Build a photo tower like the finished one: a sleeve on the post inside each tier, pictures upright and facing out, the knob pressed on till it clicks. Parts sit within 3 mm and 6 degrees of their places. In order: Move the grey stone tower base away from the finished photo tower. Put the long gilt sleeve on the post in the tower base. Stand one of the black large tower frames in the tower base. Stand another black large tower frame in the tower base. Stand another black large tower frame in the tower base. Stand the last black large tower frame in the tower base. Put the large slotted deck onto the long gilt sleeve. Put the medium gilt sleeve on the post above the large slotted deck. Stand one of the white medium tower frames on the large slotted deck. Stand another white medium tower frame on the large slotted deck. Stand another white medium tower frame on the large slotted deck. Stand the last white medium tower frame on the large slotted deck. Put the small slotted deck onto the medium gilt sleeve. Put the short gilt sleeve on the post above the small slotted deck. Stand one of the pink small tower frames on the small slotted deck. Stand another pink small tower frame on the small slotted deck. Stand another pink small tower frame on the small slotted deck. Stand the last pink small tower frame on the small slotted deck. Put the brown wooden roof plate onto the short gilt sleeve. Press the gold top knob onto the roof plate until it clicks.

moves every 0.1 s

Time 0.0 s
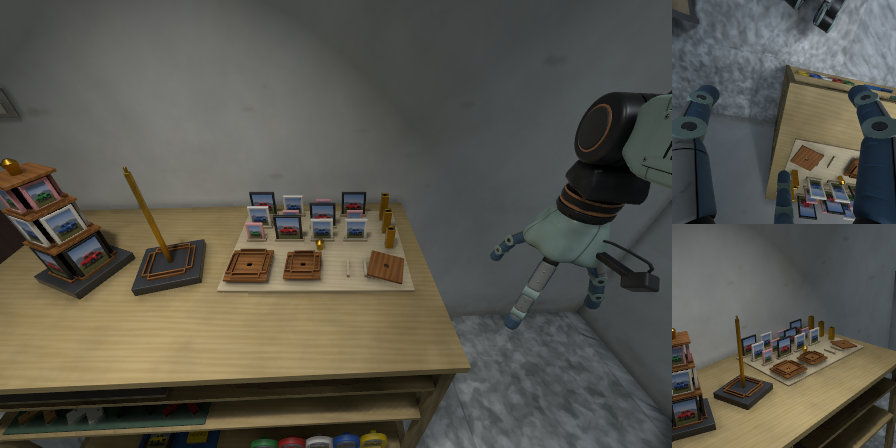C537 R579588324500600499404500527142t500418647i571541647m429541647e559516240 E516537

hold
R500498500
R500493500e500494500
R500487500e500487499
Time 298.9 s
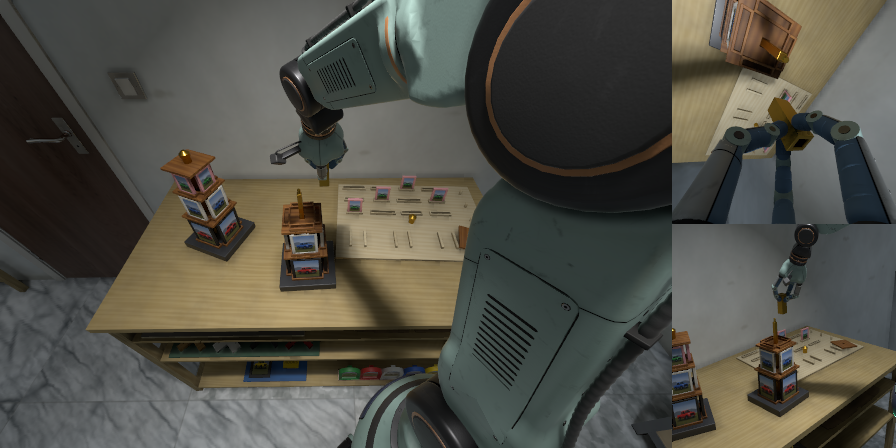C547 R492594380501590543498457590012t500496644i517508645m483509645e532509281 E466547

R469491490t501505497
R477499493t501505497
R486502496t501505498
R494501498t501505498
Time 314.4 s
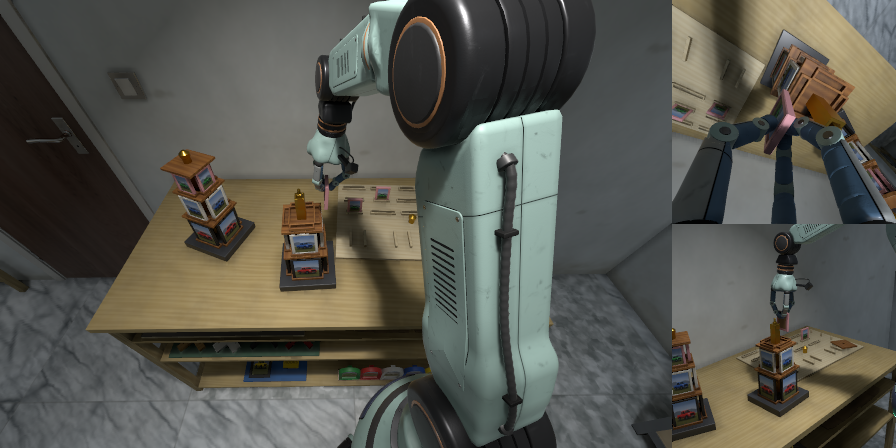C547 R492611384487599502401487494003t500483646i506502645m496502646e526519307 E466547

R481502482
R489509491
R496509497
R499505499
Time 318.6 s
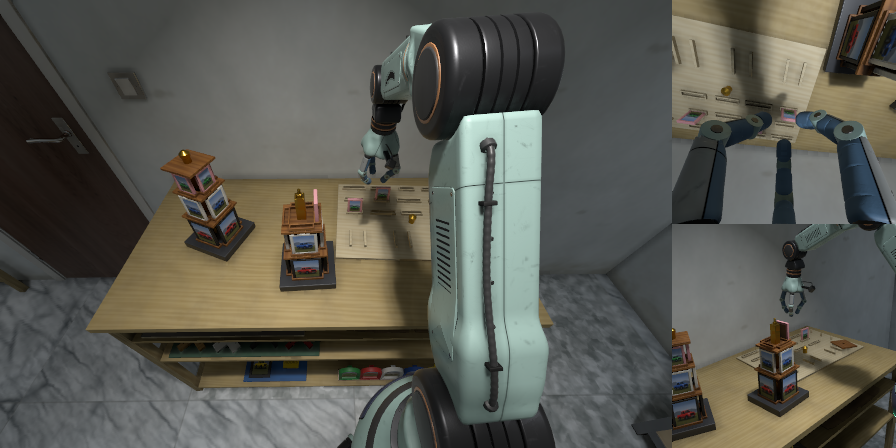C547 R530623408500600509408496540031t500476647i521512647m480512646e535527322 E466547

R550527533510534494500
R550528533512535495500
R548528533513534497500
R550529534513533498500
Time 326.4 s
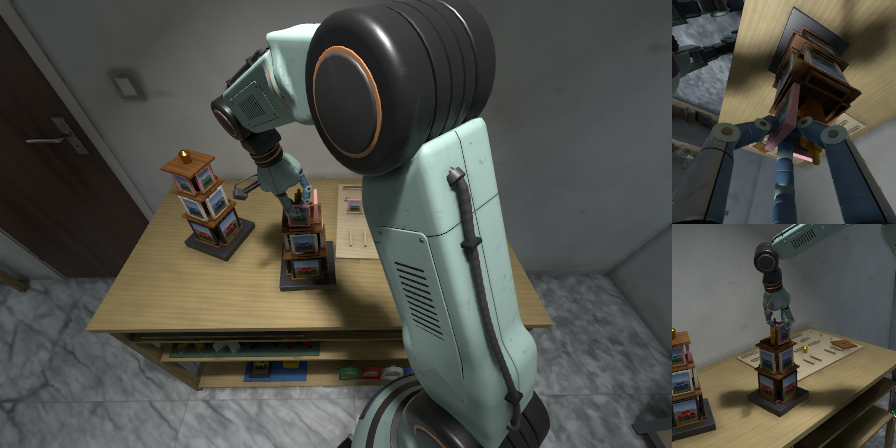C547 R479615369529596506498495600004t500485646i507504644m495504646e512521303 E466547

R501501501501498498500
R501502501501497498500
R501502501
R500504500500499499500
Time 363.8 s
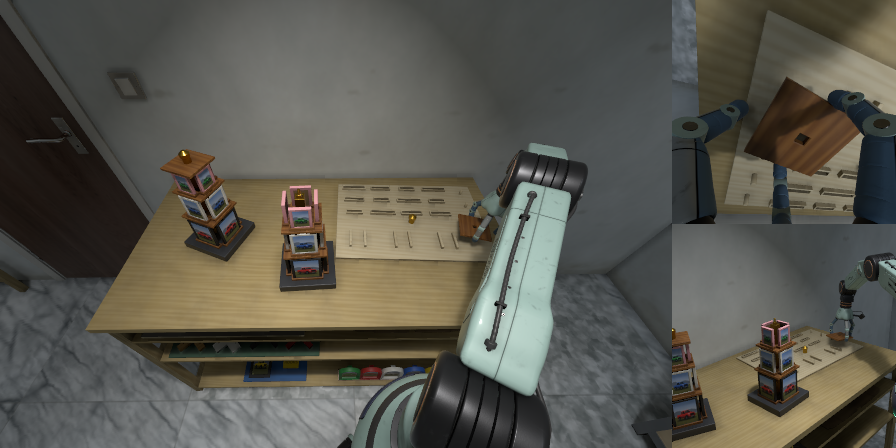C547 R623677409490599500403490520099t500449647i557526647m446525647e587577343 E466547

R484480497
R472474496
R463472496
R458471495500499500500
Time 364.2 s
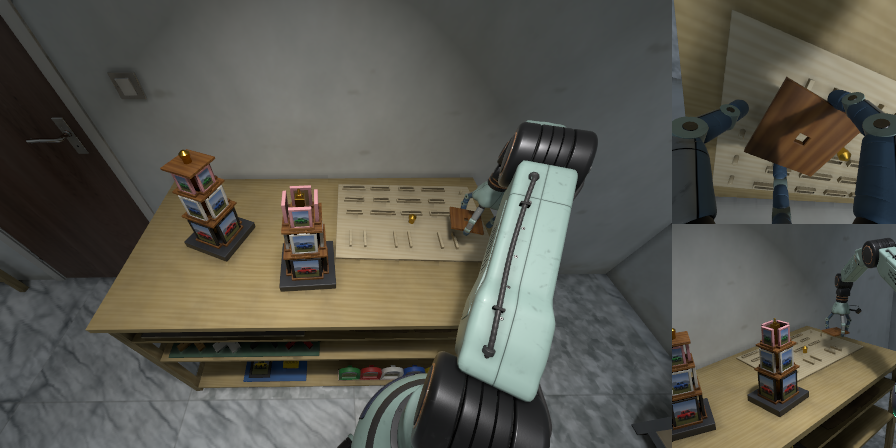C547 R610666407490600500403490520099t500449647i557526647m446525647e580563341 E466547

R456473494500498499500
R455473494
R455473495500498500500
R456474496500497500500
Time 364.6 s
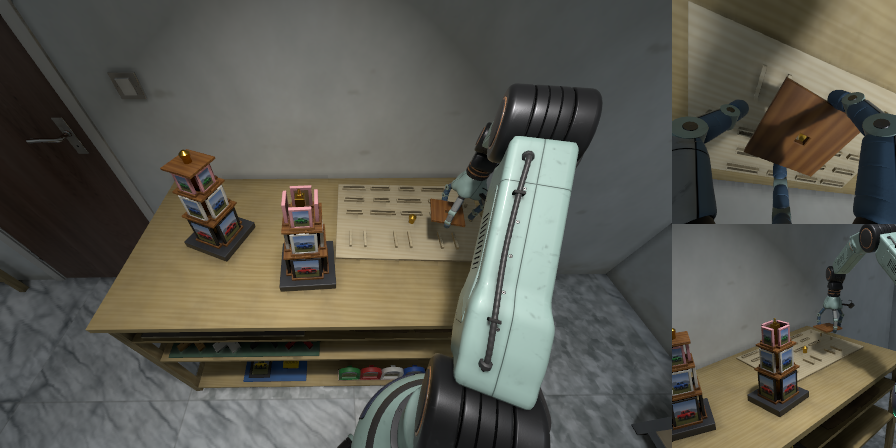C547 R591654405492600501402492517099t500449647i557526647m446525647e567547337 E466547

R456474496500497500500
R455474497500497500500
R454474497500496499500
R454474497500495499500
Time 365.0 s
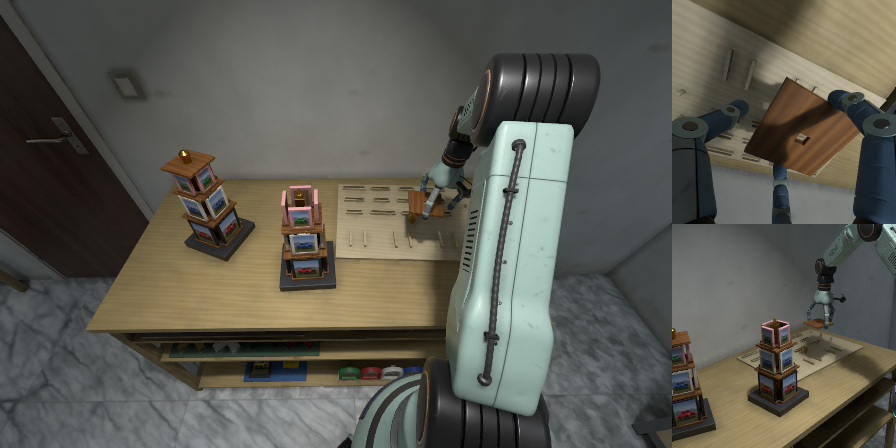C547 R571642403494600501401494512099t500449647i557526647m446525647e556536331 E466547

R454473498500495499500
R454473499500495499500
R455473499500495499500
R455474498500495499500
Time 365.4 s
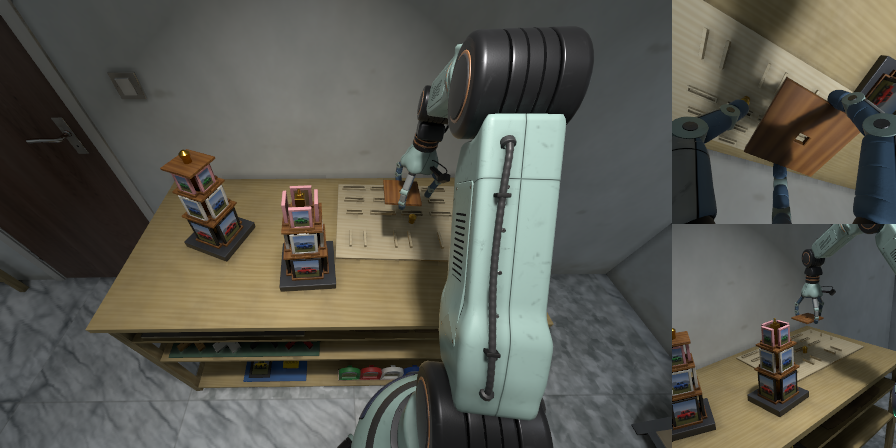C547 R551630402496600501400496504099t500449647i557526647m446525647e545529325 E466547

R455474498500495499500
R455474497500495499500
R455474497500496499500
R454475496500496500500
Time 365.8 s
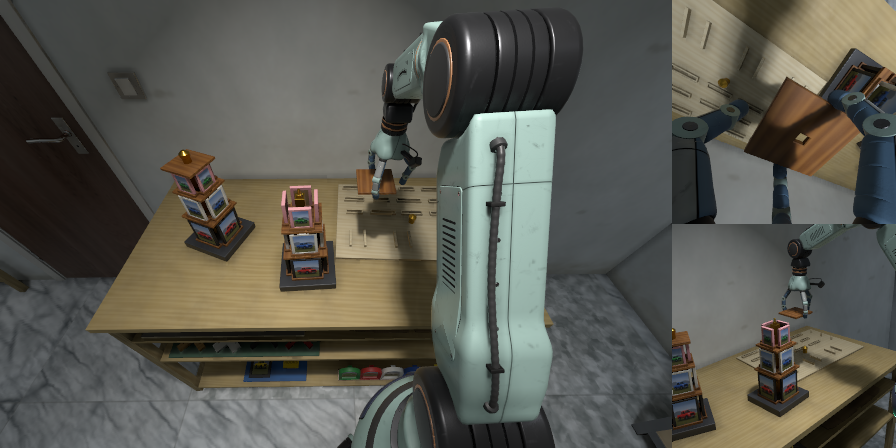C547 R531619401498600501400498497099t500449647i557526647m446525647e536525319 E466547

R455476495500497500500
R454476494500497500500
R453476493
R453478493500498500500
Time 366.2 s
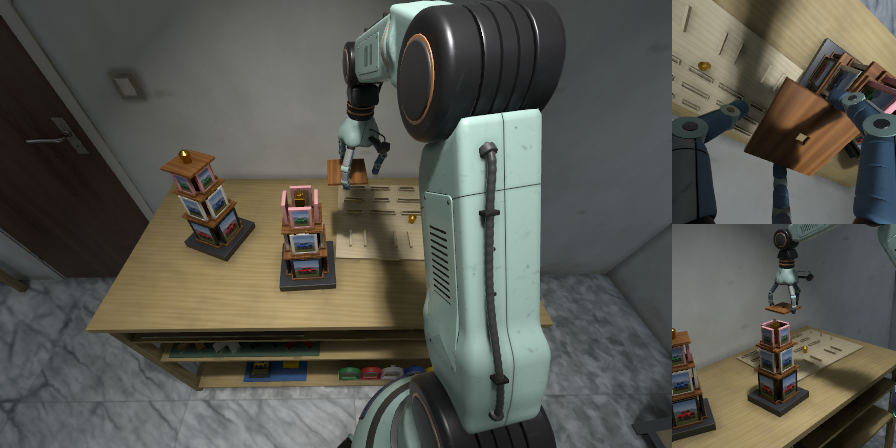C547 R511609398499600501400499493099t500449647i557526647m446525647e529523315 E466547

R452479491
R453482490
R455486491
R458491492
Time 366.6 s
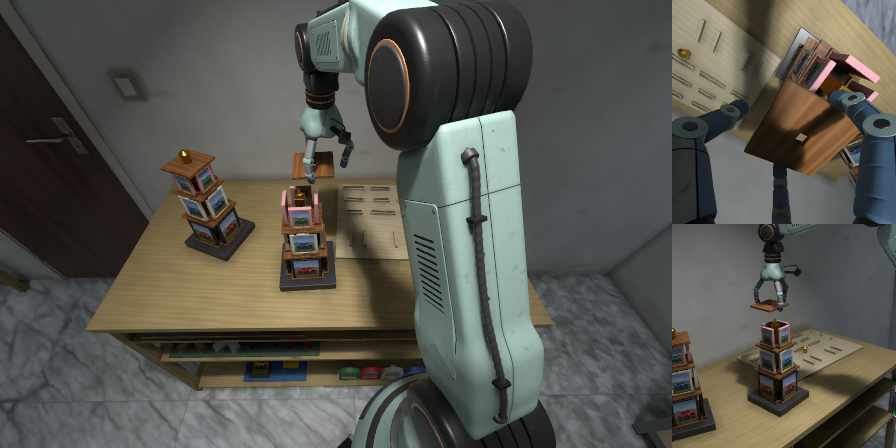C547 R490602394499600502400499492099t500449647i557526647m446525647e522523313 E466547

R468498493
R477503495
R487504497
R495502499
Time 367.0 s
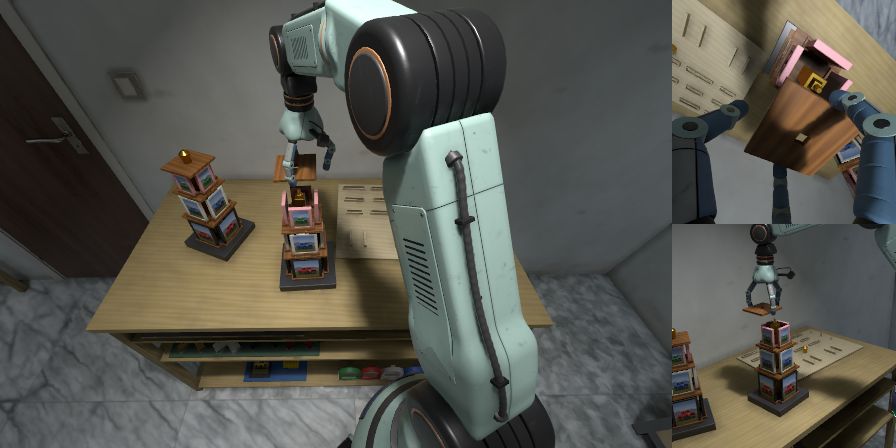C547 R482602392499600502400499492099t500449647i557526647m446525647e518524313 E466547

R499501500
hold
hold
hold
R501500496
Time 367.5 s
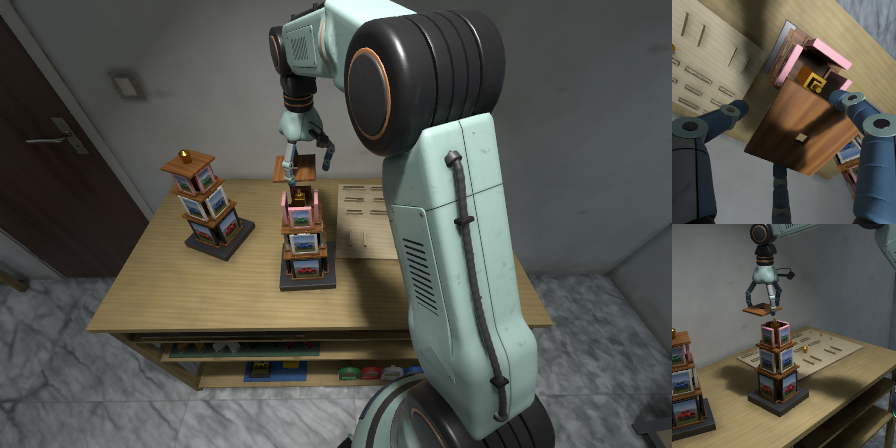C547 R482603392499600502400499492099t500449647i557526647m446525647e518525313 E466547

R502501490499499500500
R504503483
R505505478
R505506477
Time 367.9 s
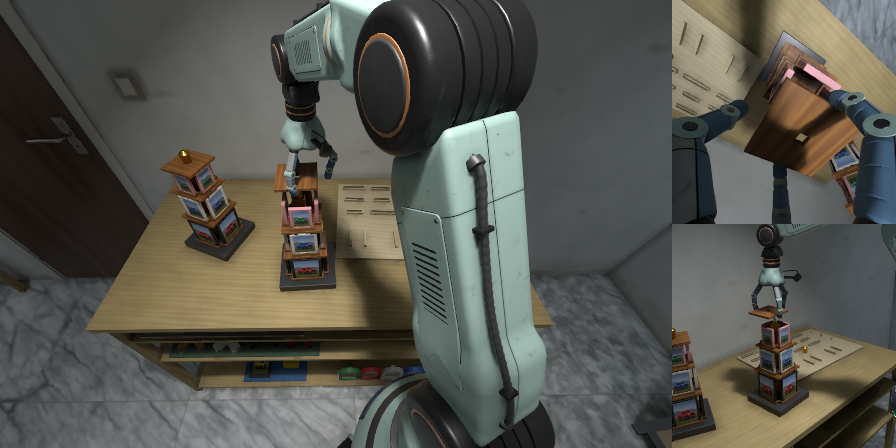C547 R483604384499600501400499491099t500449647i557526647m446525647e520521308 E466547

R505508479499500501500
R503509487
R501509496
R500509499
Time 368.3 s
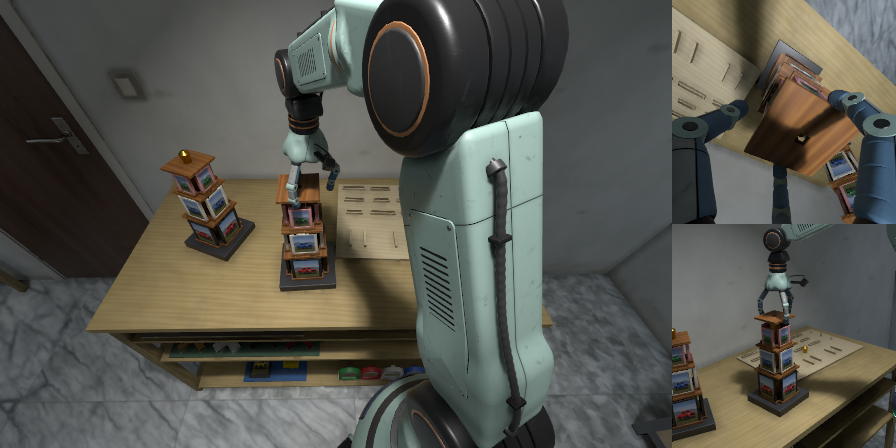C547 R484608379498600500400498491099t500449647i557526647m446525647e522519304 E466547

R500508500
hold
R501501500
hold
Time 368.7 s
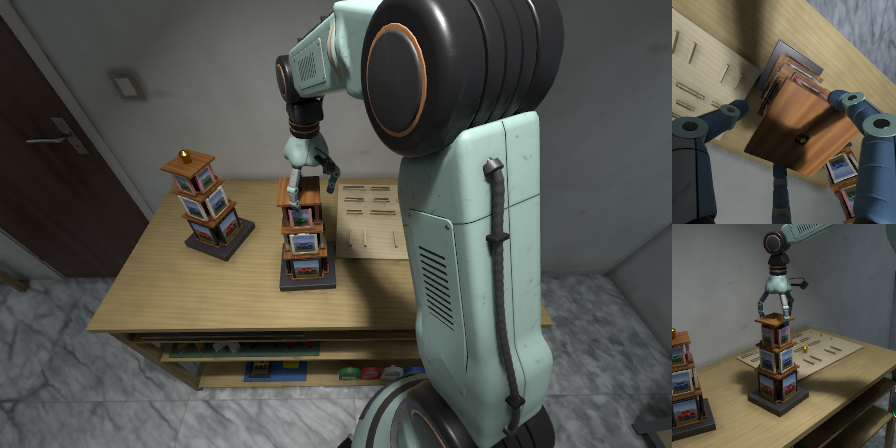C547 R484610379498600500400498492099t500449647i557526647m446525647e521519305 E466547

R500500500
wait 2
R500500499501499500500
hold
R500502499
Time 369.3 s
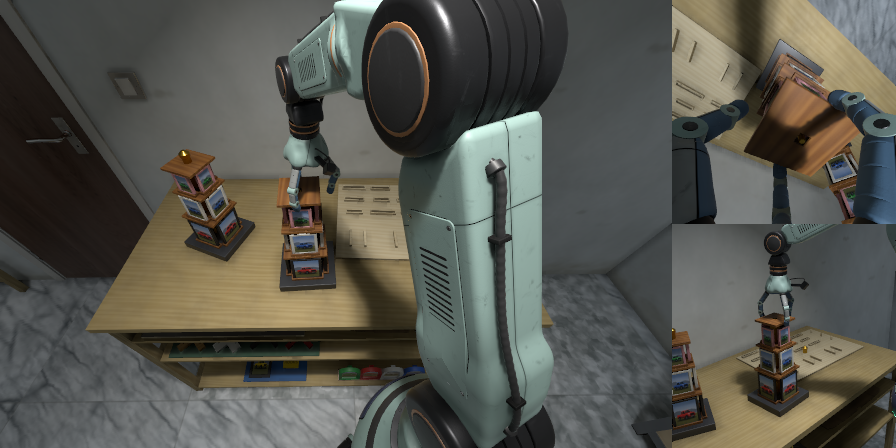C547 R484610379498600501400498491099t500449647i557526647m446525647e522519304 E466547

R500503500
R500503500
R500503500
hold
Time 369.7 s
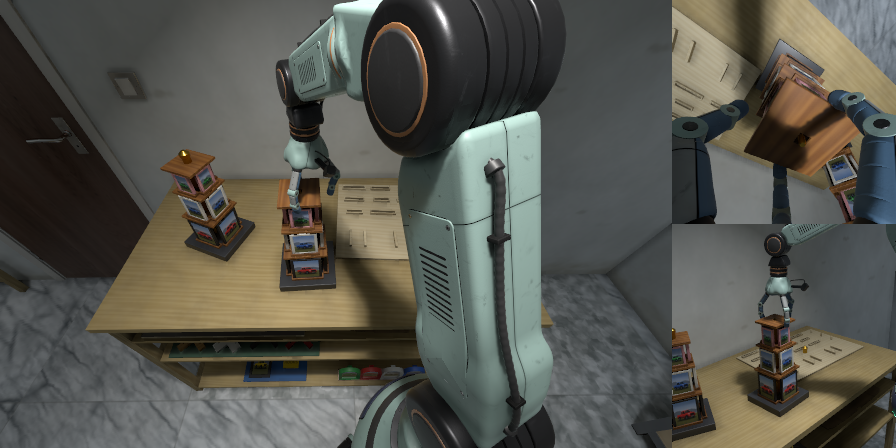C547 R484611379498600501400498491099t500449647i557526647m446525647e521519305 E466547

hold
hold
R500503500
R500505500
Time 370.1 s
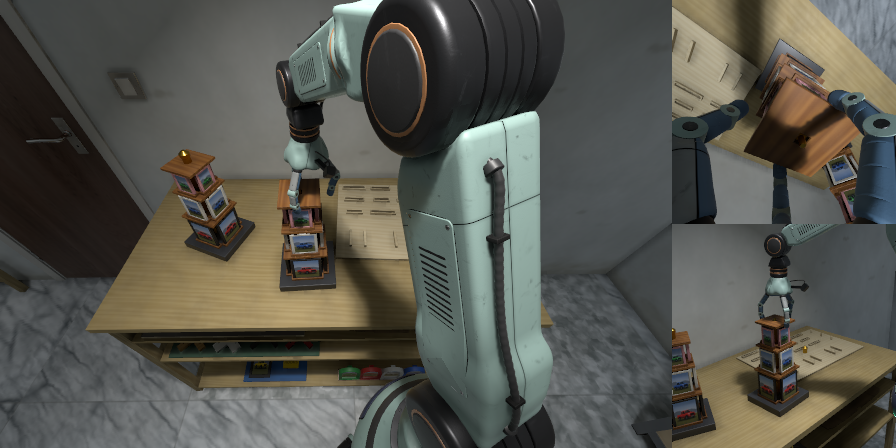C547 R484612379498600501400498491099t500449647i556526647m446525647e521519305 E466547

hold
hold
hold
R501500500i485495501m515495500
R502500500t500497500i488497501m511497501
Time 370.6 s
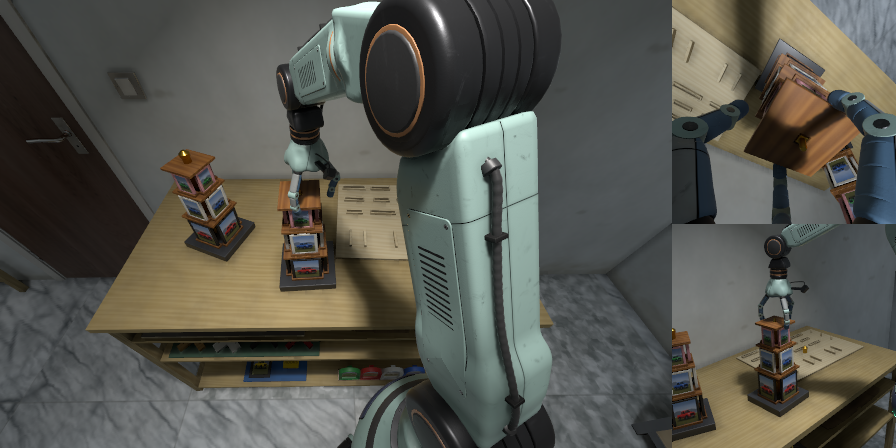C547 R485613379498600501400498491099t500449647i556526647m446525647e521519305 E466547

R503500500t500489500i497502501m502503501
R504500500t500481499i505507500m493508500
Rt500482499i506508499m492509499
Rt500489499i506508499m492509499
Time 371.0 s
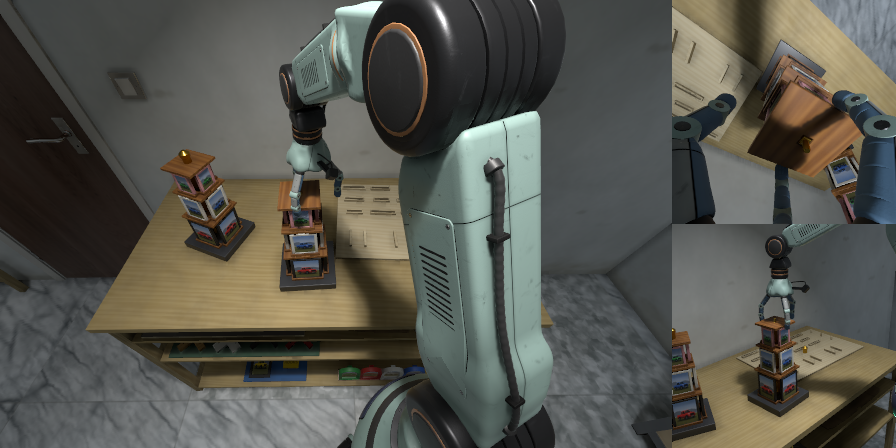C547 R486613379498600501400498491119t500432647i560532647m441531647e522519305 E466547

Ri503505499m496506499
Ri501502500m499503500
hold
R500495500
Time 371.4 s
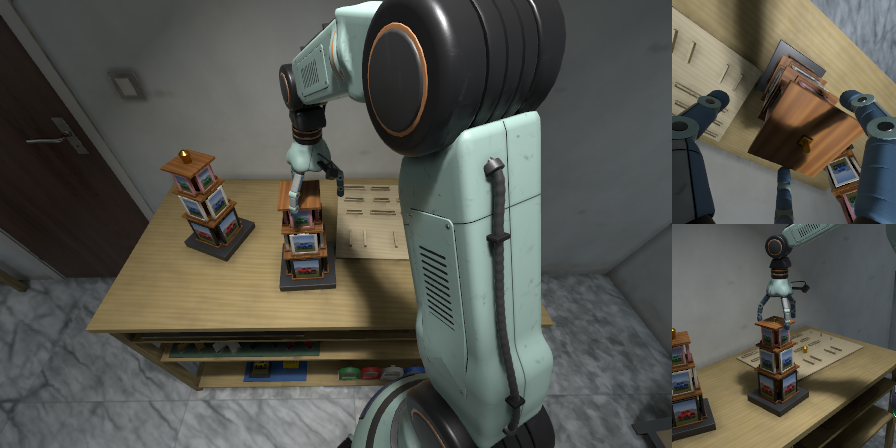C547 R486613379498600501400498491129t500428647i563537647m437537647e522519305 E466547

R500487500i500499500
R505481503
R513479508
R527485516500501500500t500512500i490494500m510494500
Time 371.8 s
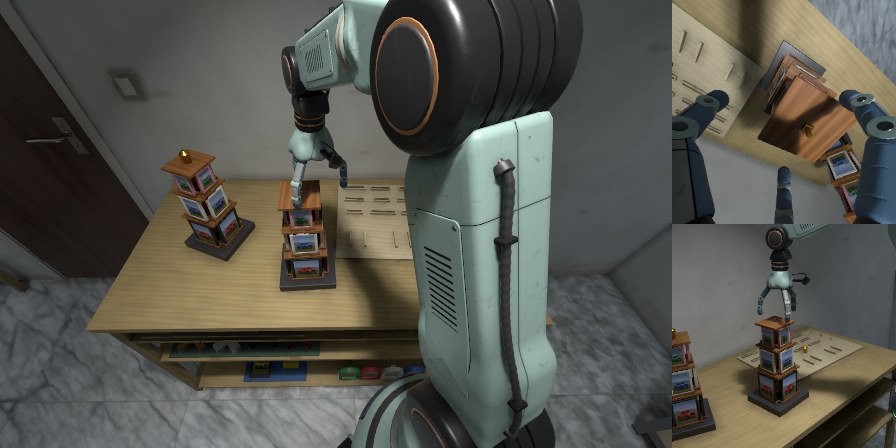C547 R488606381498600501400498491129t500428647i562536647m437536647e523518304 E466547

R542496525500503500500
R551508531500506499500i490495500m510494500
R552519532500510499500t500505500i490495500m510494500
R551529532500515499500t500503500i490494500m510494500
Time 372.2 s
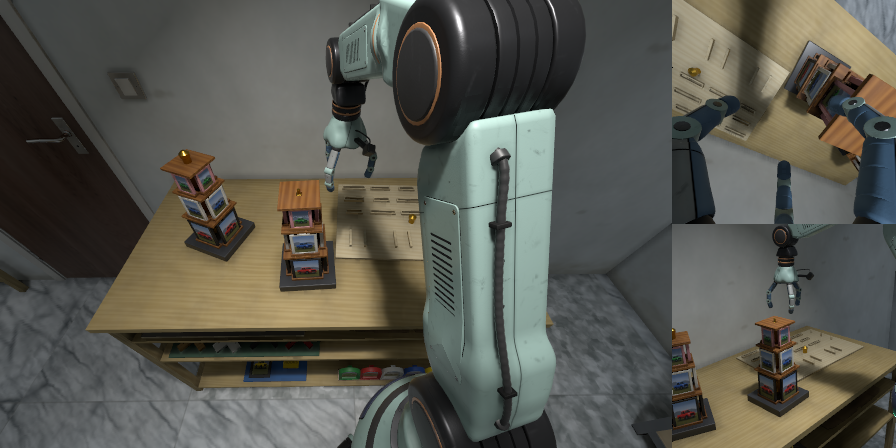C547 R508608393498600501400498500103t500440647i551530647m448530647e528521311 E466547

R548537529499521499500t500504500i490494500m510494500
R545543527499526499500t500506500i490494500m510494500
R542546525500531499500t500508500i490494500m510494500
R542548524500534499500t500509500i490494500m510494500
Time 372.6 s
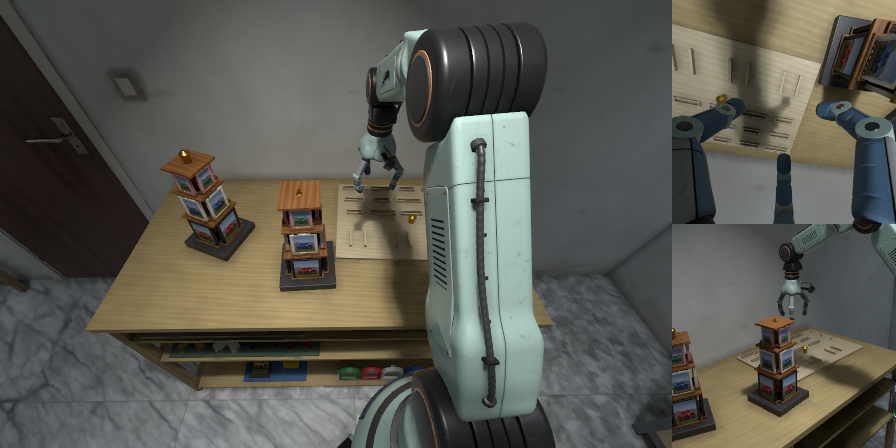C547 R526623404499600499405499530084t500445647i541524647m459524647e534530325 E466547

R542548524500534499500t500509500i489494500m511494500
R542546524500531499500t500511500i490494500m511494500
R544545524500528499500t500512500i495497500m505497500
R544543524501522499500t500512500i496497500m505497500
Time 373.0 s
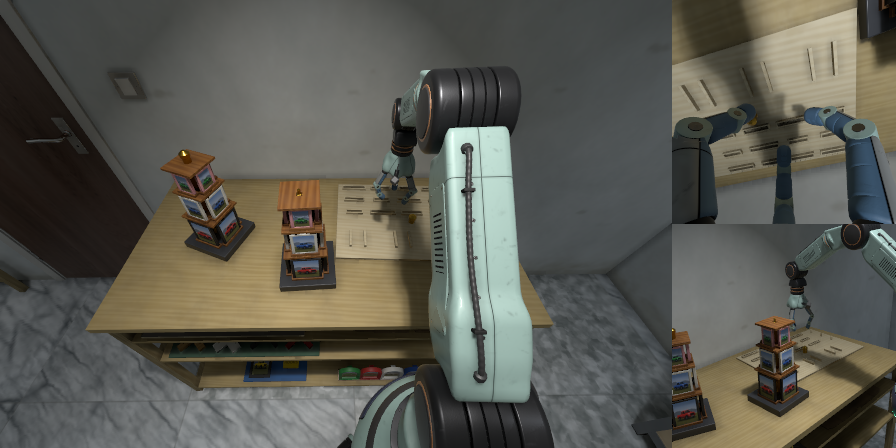C547 R547646415500600498434501575055t500459647i528516647m472516647e542544339 E466547

R545544524501518499500t500505500i498499500m502499500
R541541522501512499500t500503499i493496498m507496498
R533536518501507499500t500505500i499500500m501500500
R524532513501504499500t500504500i496498499m504498499
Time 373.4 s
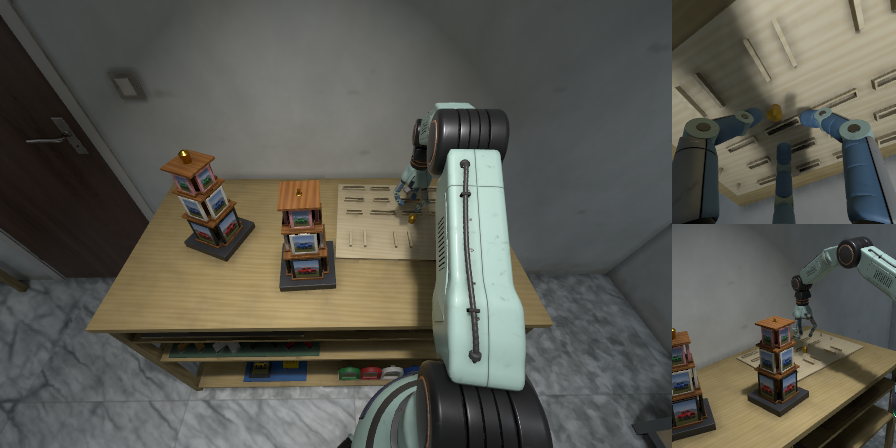C547 R563662424500600499449501586045t500465646i525514646m476514646e551562349 E466547

R514527508t500508498i493496497m507496497
R507519504t500502500i502501500m498501500
R502509501
R500503500t500498501
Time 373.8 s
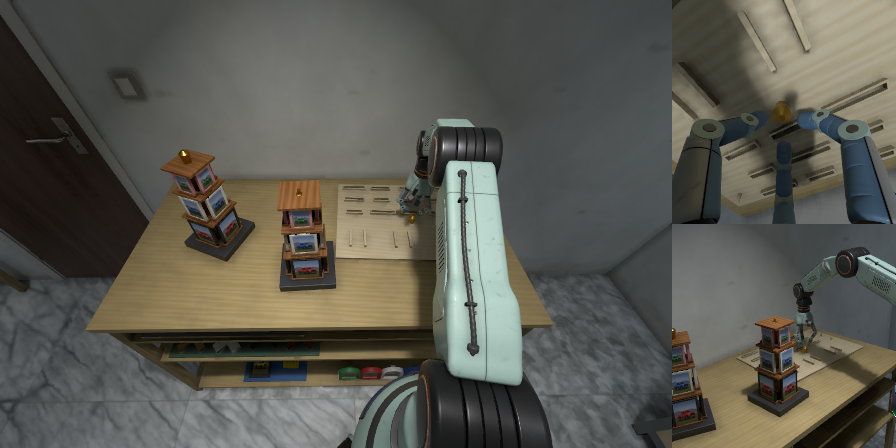C547 R569672427501600499451501587037t500471646i522513645m478513645e554569352 E466547

R499501500
hold
hold
hold
R501504500
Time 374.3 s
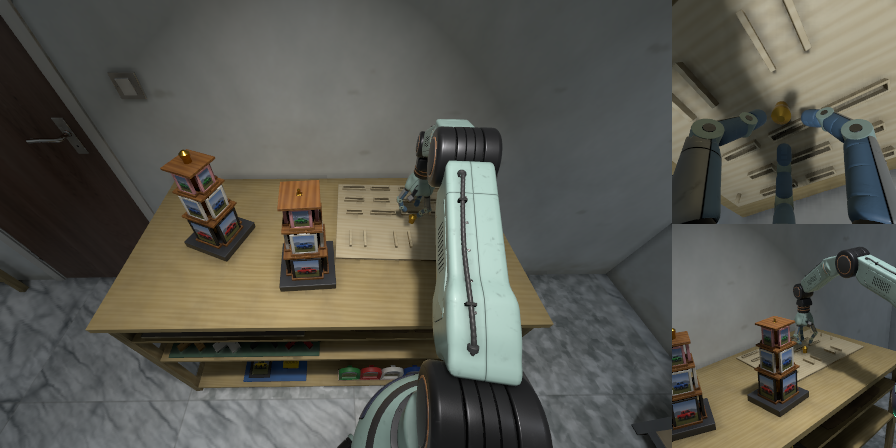C547 R569673427501600499451501587044t500470646i526515646m474515646e554569352 E466547

R503510501
R503517501
R501520500t500504500i497498500m503498500
R500518500
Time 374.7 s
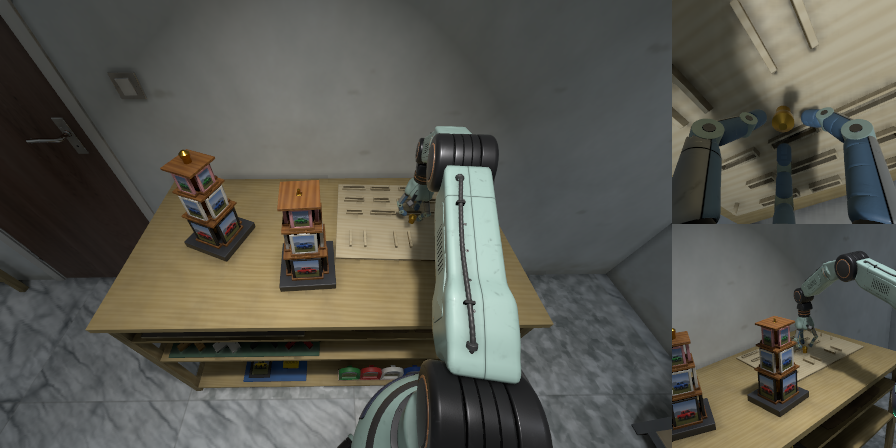C547 R570679427501600499451501587043t500471646i526515646m474515646e555573353 E466547

R500512501t500504500i497498500m504498500
R500506500t500504500i497498500m504498500
Rt500504500i497498500
Rt500504500i497498500m503498500
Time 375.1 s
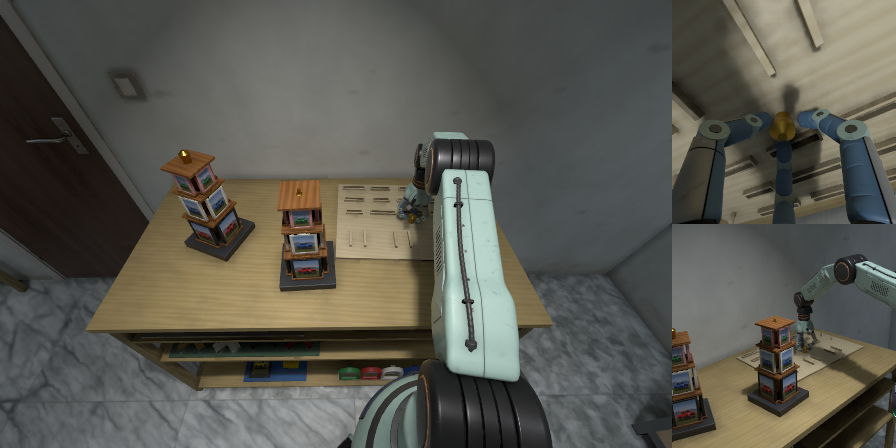C547 R570683427501600499451501587033t500476646i522512646m479512646e555576354 E466547

Rt500504500i496498500m503498500
Rt500504500m503498500
Rt500505500i496498500m504498500
Rt500499500m504498500
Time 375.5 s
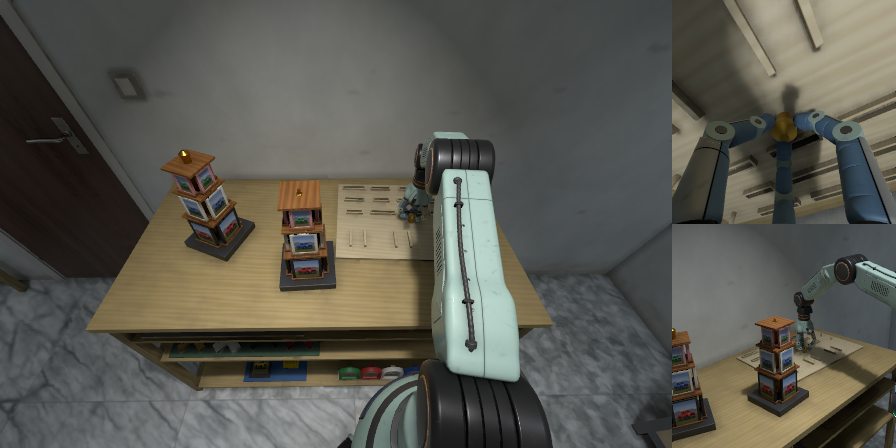C547 R570683427501600499451501587026t500480647i519511646m482511647e555575354 E466547

Rt500501500i499500500m501499500
Rt500509496i490494495m510493495
R500500500t500518491i480489488m519489488
R500495500t500522488i475485483m525485483
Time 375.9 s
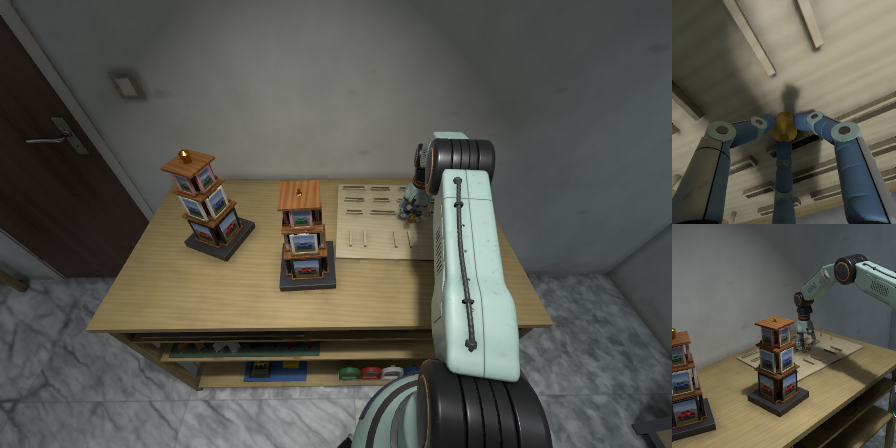C547 R570683427501600499451501587023t500481646i517510646m483510646e555575354 E466547

R500489500
R500483500
R500480500t500520490i476486485
R500485500
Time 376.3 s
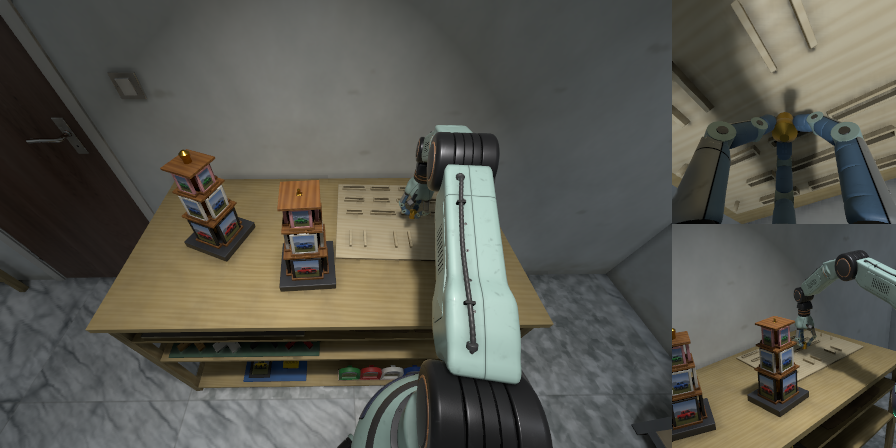C547 R570676427501600500451501587022t500482646i517510645m484510646e555571353 E466547

R500493500
R500497500
hold
R500500500
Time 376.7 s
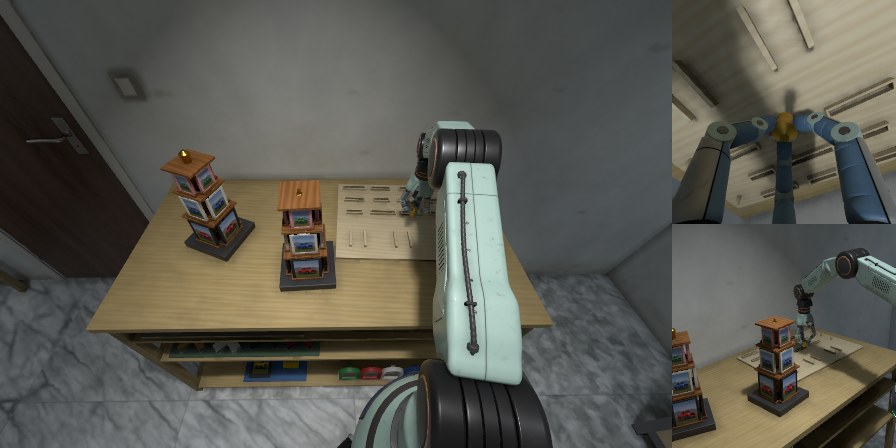C547 R570674427501600499451501587022t500482646i516510645m484510646e554570352 E466547

hold
R500499500
R499491499
R495481497500501500500
R485472492500504500500
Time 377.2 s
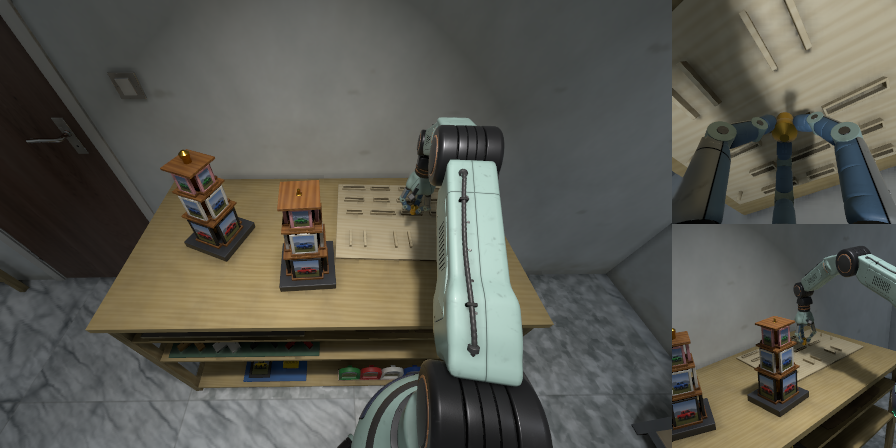C547 R569670427501600499452501588022t500482646i516510645m484510646e554567351 E466547

R474465486499508500500
R463460479499513500500i477485485
R457459474499518501500
R453458472499525501500
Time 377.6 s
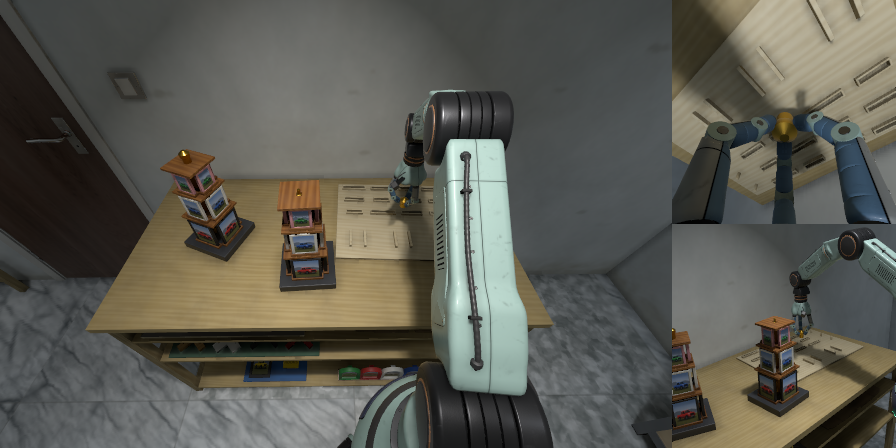C547 R554653418501600499469501595022t500482646i517510645m484510646e545549342 E466547

R454460473499530501500
R458462476499534501500
R462463478499536501500
R465464480498537501500
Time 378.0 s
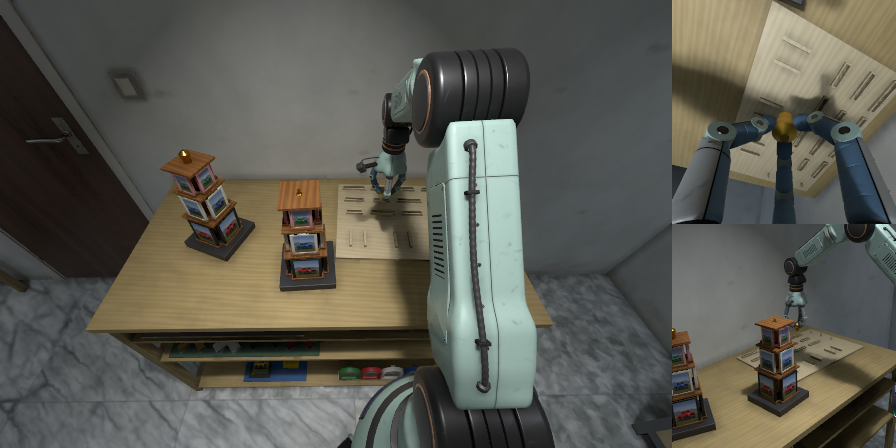C547 R536636407500600499518501598022t500482646i517510645m484510646e537534330 E466547

R467465482498537501500
R468466483499537501500
R467466482499538500500
R464466481498536500500
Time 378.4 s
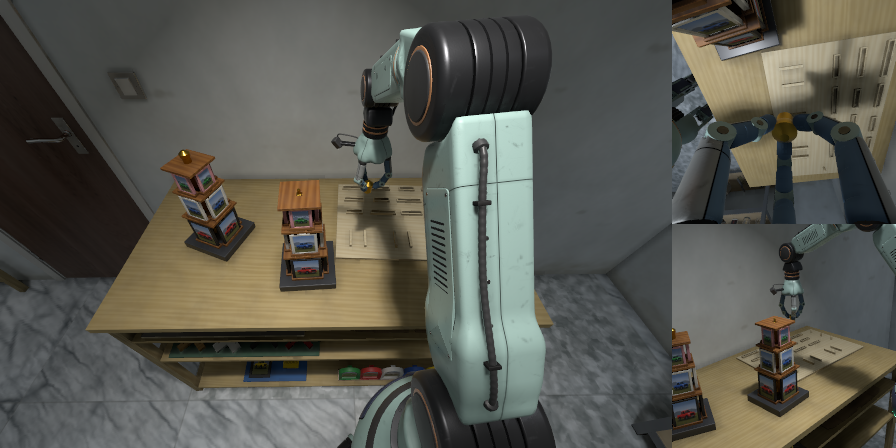C547 R521621399499600498568502573022t500482646i517510645m484510646e532526320 E466547

R460465480498536501500
R455464478499534501500
R451465476499531500500
R447468475499525500500
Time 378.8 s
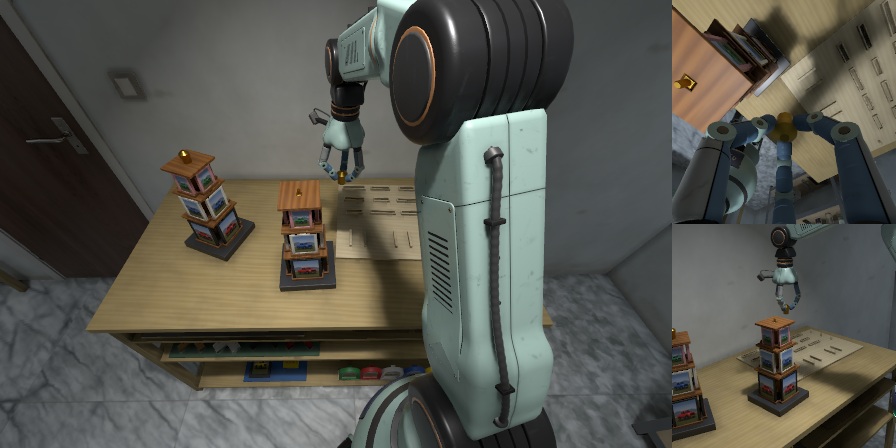C547 R502606390498600498595503531022t500482646i517510645m484510646e526521310 E466547

R448474476499519501500
R454483479499513501500
R463492483499508501500
R474502489499505501500
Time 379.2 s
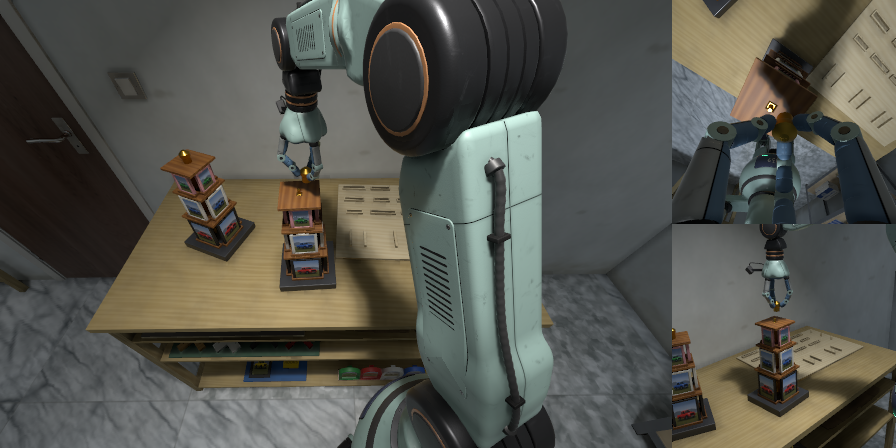C547 R482598380497600498599503510022t500482646i517510645m484510646e521519305 E466547

R486510494
R494510498
R499505500
hold
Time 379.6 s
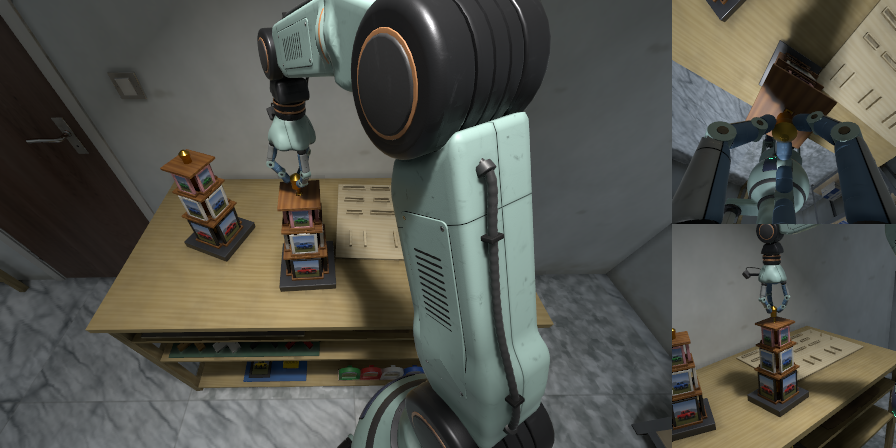C547 R478601379497600497600504508022t500482646i517510645m484510646e520519305 E466547

hold
hold
R502503500500501499500
R503505499501501498500
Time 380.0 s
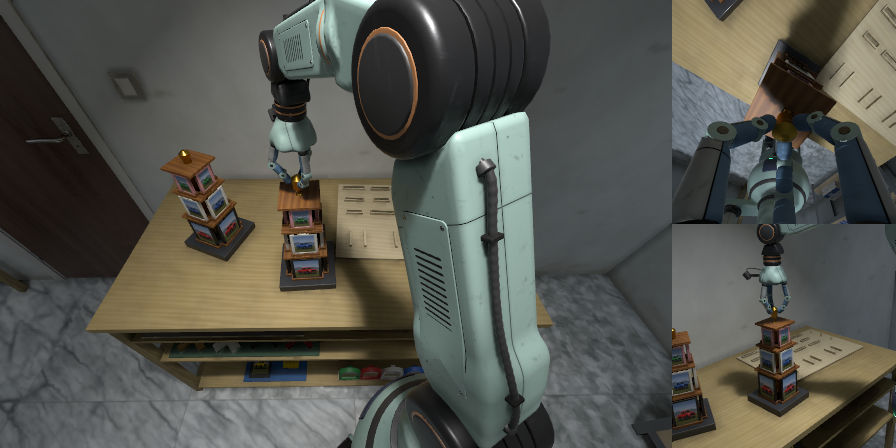C547 R478602379498600498600503507022t500482646i517510645m484510646e520519305 E466547

R502507499
R501508500
R500506500
hold
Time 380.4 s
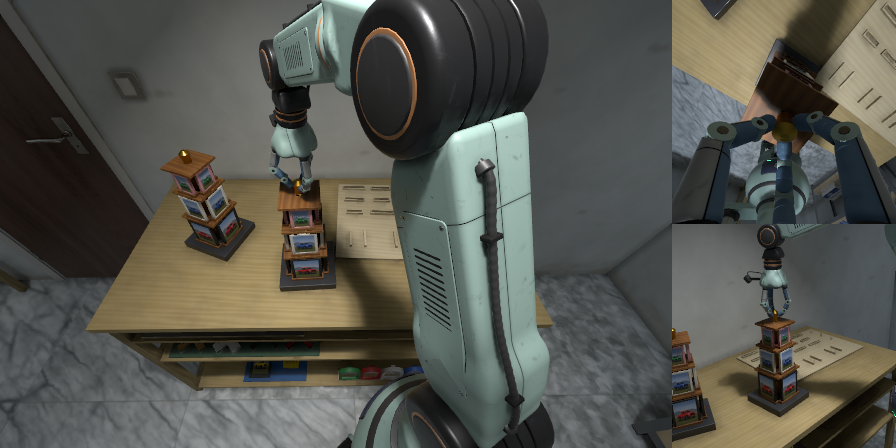C547 R479605378498600498600502507022t500482646i517510645m484510646e520520305 E466547

hold
hold
R501504500t500530480i465478471m535478470
R501508500499500499500t500540467i456473450m544473449
R500511500t500541466i455473449m544473448
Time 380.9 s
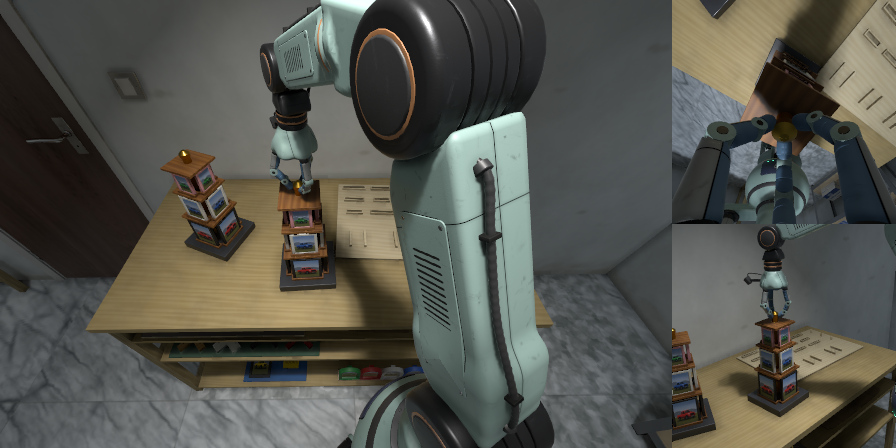C547 R479606378499600498600502507020t500482646i517509645m485509645e519520306 E466547

R500514499t500541466i455474449
R501517499m544474449
R501518499i454475450m544474450
R501518500
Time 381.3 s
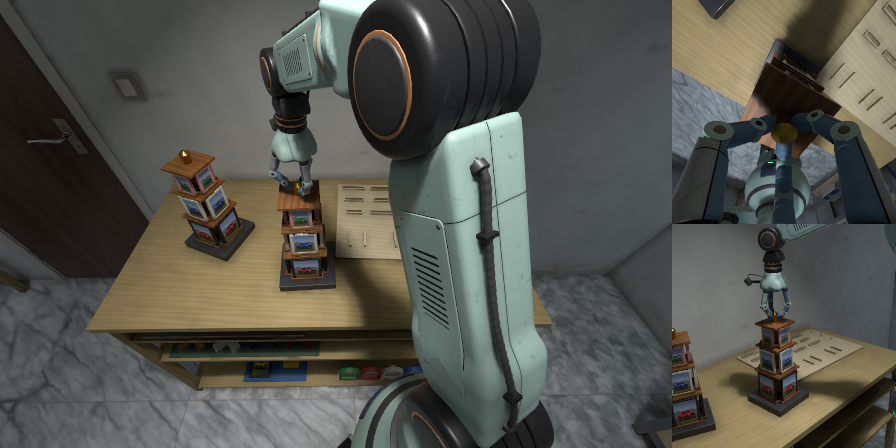C547 R478607379498600499600502507020t500482644i517508644m485508643e519520306 E466547

hold
R500518500
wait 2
R500515499
R500512499
R501508500
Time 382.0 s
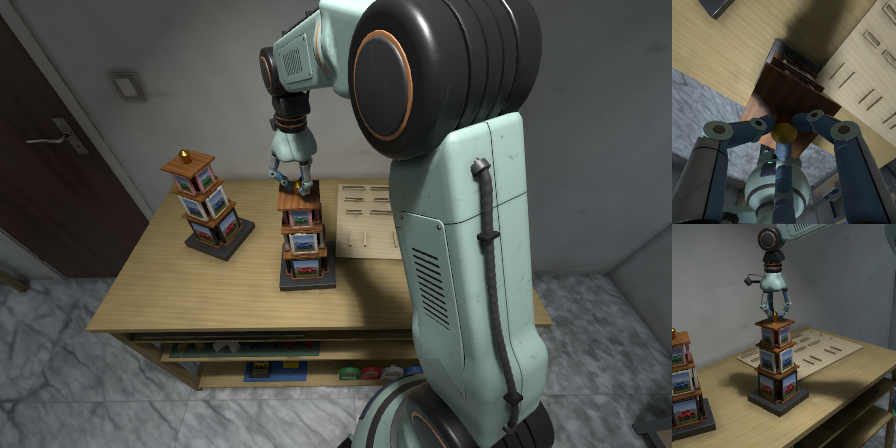C547 R479607379498600499600502507020t500482644i517508644m485508643e519520306 E466547

R501503499
R500500499
R500498499
hold
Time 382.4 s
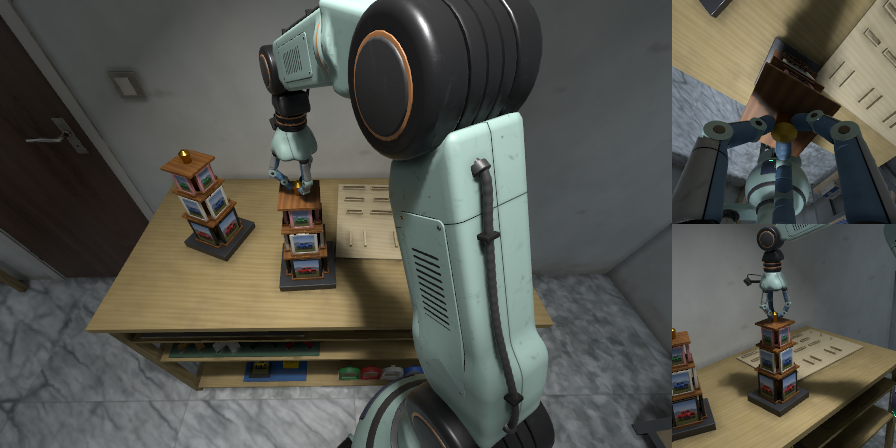C547 R479606378499600498600501507020t500482644i517508644m485508644e519520305 E466547

hold
Rt500524487i471484480m528484480
Rt500499500i499500500m501500500
Rt500498500i501501500m499501500
Rt500496500i502502500m497502500
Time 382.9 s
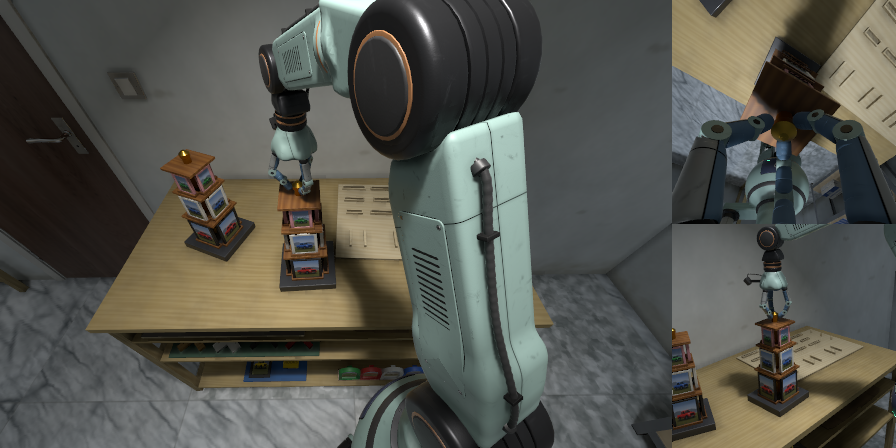C547 R479606378499600498600501507025t500479645i519509645m483510645e519520306 E466547

Rt500493500i506504500m492504500
Rt500490501i507506501m490506501
Rt500493501i507506501
Ri504504501
